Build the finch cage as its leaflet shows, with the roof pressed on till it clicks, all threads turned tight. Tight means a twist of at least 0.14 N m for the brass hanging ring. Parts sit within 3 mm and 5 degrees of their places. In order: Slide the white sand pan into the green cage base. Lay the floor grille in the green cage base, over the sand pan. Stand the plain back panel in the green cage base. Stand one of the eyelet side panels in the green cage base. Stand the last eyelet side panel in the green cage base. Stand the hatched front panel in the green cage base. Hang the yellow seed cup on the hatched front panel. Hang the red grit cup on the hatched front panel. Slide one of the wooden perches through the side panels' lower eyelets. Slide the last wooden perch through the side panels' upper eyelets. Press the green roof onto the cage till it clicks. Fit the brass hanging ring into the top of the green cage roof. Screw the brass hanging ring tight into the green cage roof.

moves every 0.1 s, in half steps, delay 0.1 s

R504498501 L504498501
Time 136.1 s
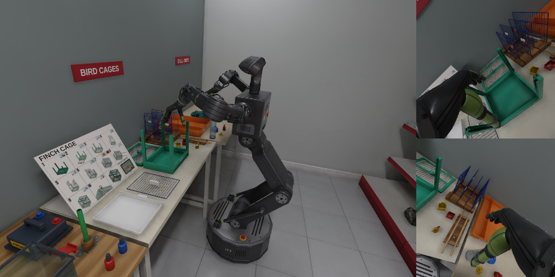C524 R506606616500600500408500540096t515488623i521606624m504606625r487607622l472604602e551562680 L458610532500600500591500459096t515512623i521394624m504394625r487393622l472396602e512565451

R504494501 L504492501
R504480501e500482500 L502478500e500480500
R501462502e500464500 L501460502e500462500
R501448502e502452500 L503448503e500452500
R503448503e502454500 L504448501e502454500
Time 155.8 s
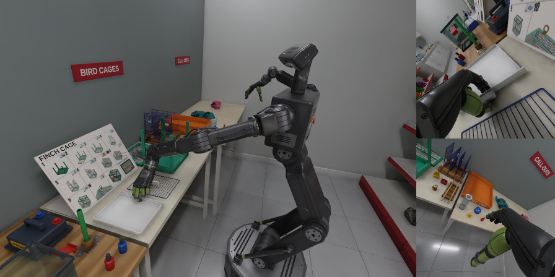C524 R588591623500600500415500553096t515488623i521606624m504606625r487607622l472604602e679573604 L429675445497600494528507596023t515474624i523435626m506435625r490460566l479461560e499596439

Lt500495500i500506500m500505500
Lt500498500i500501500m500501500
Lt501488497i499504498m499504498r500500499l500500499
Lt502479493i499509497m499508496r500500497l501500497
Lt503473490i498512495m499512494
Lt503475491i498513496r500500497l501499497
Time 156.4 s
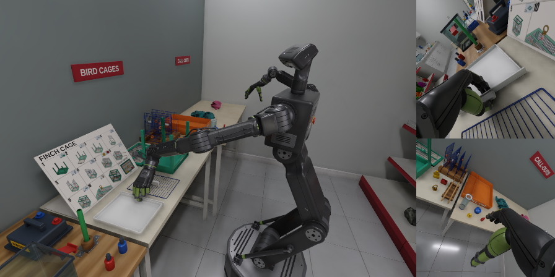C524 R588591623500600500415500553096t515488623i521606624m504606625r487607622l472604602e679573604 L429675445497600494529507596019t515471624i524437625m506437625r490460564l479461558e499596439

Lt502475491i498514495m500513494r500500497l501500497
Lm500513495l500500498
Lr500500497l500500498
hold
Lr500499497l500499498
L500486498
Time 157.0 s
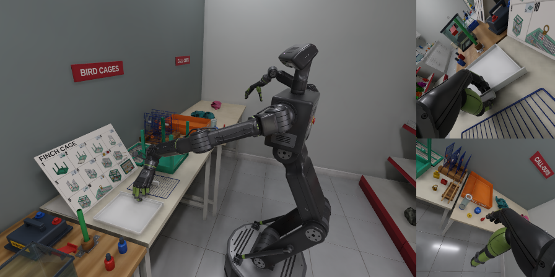C524 R588591623500600500415500553096t515488623i521606624m504606625r487607622l472604602e679573604 L429675445497600494528507596018t515471624i524438625m507438625r490460559l479460554e499596439

L500462498
L500446498r500499498l500499498
L502444499500498500500
L502460499
L502480499t503475491m499514494r500498499
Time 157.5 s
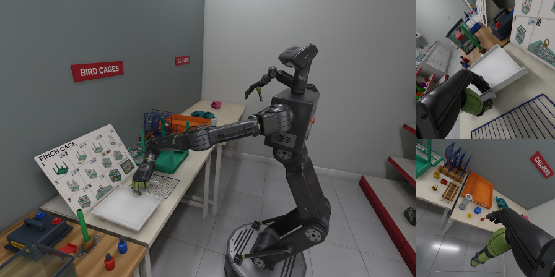C524 R588591623500600500415500553096t515488623i521606624m504606625r487607622l472604602e679573604 L429664445497600494528506596018t514471624i524438625m507437626r490459556l478459551e498590433

hold
hold
hold
hold
L514476509500506500500
L530454521498512500500
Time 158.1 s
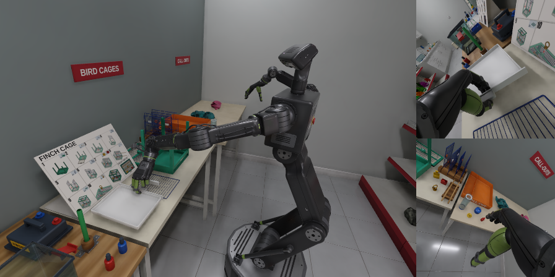C524 R588591623500600500415500553096t515488623i521606624m504606625r487607622l472604602e679573604 L430664445498600494528506596018t515471624i524438625m507437626r490457556l478459551e498589432

L542432530498518500500
L551422537498522500500e504456456
L554414541500522500500e505454462
L558412542500522500500e505462470
L555412544498522500500e505464477
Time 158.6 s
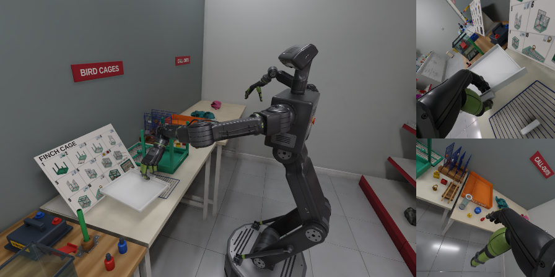C524 R588590623500600500415500553096t515488623i521606624m504606625r487607622l472604602e679573604 L442644455496600494545507589018t515471624i524438625m507437626r490457556l478459551e500579420

L555414544499524498500t504475491m498514493
L556412542499524498500
L556412542498524500500
L556412542498524500500e499460504
Re500498500 L556412542499522498500e500438508
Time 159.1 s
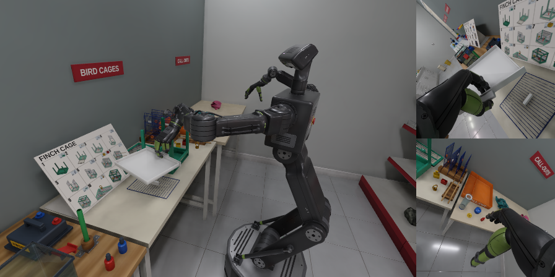C524 R588591623500600500415500553096t515488623i521606624m504606625r487607622l472604602e679572604 L457622466495600494564508577018t515471624i524438625m506437625r490457556l478459551e501570417

L557414544500522498500e502422517
L559424545498522500500e504428517
L556440542498520500500e505432522
L554464541498518500500e506438526
L561482547500518500500e508436535
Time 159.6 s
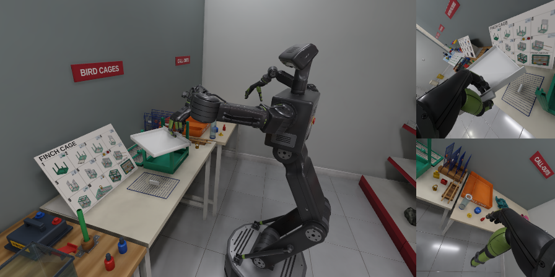C524 R588591623500600500415500553096t515488623i521606624m504606625r487607622l472604602e678573604 L472603478494600494578509562018t515471624i524437625m506438625r490457556l478459551e502551422

L570488553500518500500e510432545
L579490559500520500500e513430559
L586494563498522500500e515434569
L587496566498524500500e517442576
L587498566500524500500e514458579
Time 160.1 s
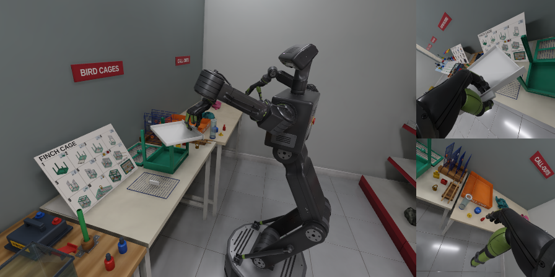C524 R588591623500600500415500553096t515488623i521606624m504606625r487607622l472604602e678573604 L492601494492600494588509546018t515471624i524437625m506438625r490457556l478459551e506534439

L587500566500524500500e515470584
L584506563500524500500e527464586
L575526557500526500500e525476586
L563550548500526500500e512502581
L539578528500526500500e493532564
